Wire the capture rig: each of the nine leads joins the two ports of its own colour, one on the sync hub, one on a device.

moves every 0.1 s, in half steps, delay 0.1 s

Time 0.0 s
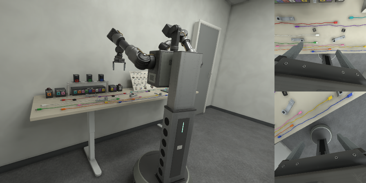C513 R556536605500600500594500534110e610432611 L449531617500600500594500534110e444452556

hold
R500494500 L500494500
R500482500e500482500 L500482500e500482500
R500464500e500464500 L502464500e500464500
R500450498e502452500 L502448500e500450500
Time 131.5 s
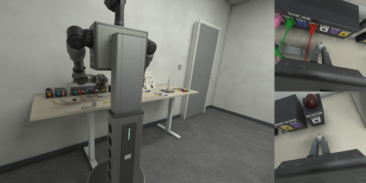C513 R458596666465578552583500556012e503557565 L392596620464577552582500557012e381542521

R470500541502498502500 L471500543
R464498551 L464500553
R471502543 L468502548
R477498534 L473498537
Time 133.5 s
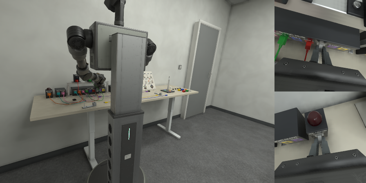C513 R450597678463576553582500557012e498549576 L384596633464577552582500557012e386534530

hold
R502498491 L499500496
L500498498
hold
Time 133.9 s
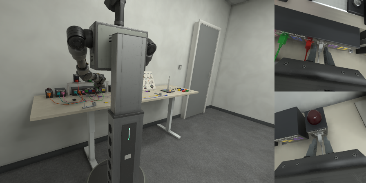C513 R451596677463577553582500557024e499549576 L384596632464577552582500557024e386534530

Re521498512
Re535494519
Re540492522
R505492493 L507488492
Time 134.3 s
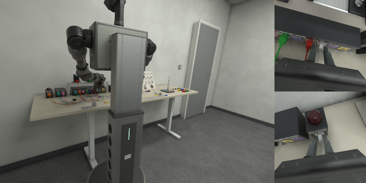C513 R450596677464577553582500557024e504548579 L384597632464577552582500557024e386535530

R513476483e527512492 L515470476
R516468470495502503500 L524458452500498500500
R520468461487504507500 L532458421
R520478453480508513500 L538466404500496500500
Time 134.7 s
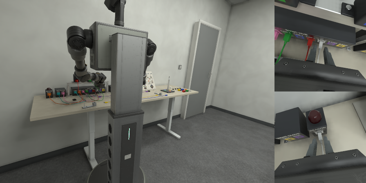C513 R453592673463578551583503556024e507551576 L388590626464577552582500557024e380541523

R525488447477514515500 L540474393500494502500
R528494439475518516500 L538480391500492502500
R532496432476520513500 L533482390500492500500
R539496424477524509500 L520482387502490500500
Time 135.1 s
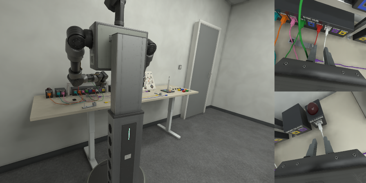C513 R458589662460581543587519546024e501556567 L395585605461577551580500560024e371545512

R545496414481526506500 L507484382502486502500
R546494412486528501500 L485488385502484502500e435484467
R548496410489528498500 L465492389500482502500
R551496413496528493500 L446496395500480502500
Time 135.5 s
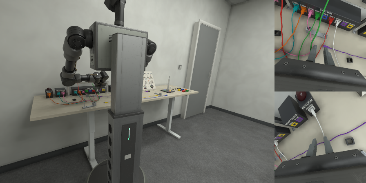C513 R468588645464584540593527526024e491559551 L396582582457576549574499567024e357543505

R553496415504528489500 L433500400502478502500
R549492426509526486500 L429502409502478502500
R540492440513522487500 L433502420502480502500
R532492450514518489500 L440502431501482504500
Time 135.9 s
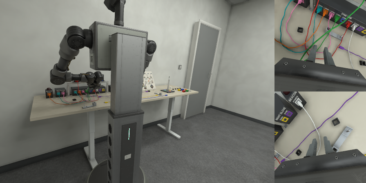C513 R478586629480585549598518509024e512567536 L383582562450575544564498577024e344538496

R525498456514514491500 L444502439501484504500
R519498463514512491500e707434602 L447502444500484502500
R521500465514510491500e664410632 L447502444500486502500
R519498467516510490500 L444504439500486502500
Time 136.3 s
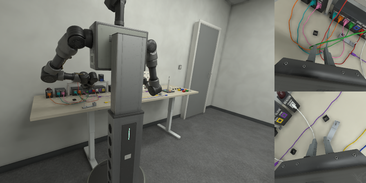C513 R483585620492580559599510500024e553555553 L372582550444573538555499583024e336534487

R522498469518512488500 L437502428502484502500e456466450
R532498466520514487500 L431504419502480502500e455462442
R538496451514518491500 L426502416503478503500e456460438
R540492440509520496500 L429502417501480504500e461462435
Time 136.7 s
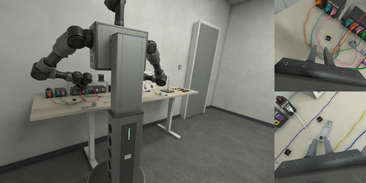C513 R488585613503572569600503492024e561541572 L359583535439572533545498589024e327526476

R534494441503520497500 L441500429500484502500e467466444
R524496460502514500500 L461500451500488502500e479476460
R512500481 L479500478
hold
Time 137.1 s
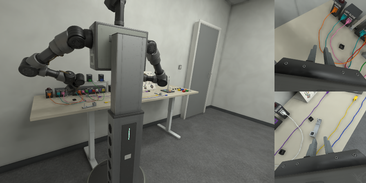C513 R495583602512570570598503480024e562544567 L349583522434570527536498593024e322521467

hold
hold
hold
hold
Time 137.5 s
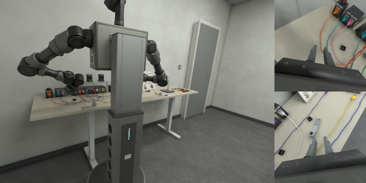C513 R495584602512570570598503480024e562544567 L348583522434570526535498594024e322521467

hold
R498500500 L500500500
hold
R500498498
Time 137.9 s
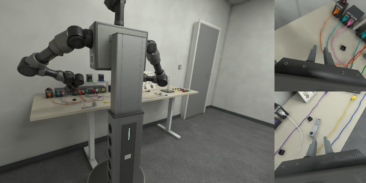C513 R494584602512570570598503480024e562544567 L348583522434570526535498593024e322521467

hold
hold
hold
R500492500e498492502 L500492500e500492500
R500478500e498478502 L502476500e500478500
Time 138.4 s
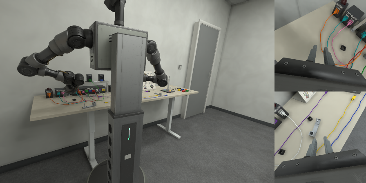C513 R494583602512570570598503480024e562544567 L348583522434570526535498593024e322521467

R500460500e500462502 L502460500e500462500
R502450500e500456500 L500452500e500454500
R502452500e500454500 L500452500e500452500
R500462500e498456502 L500460500e500456500
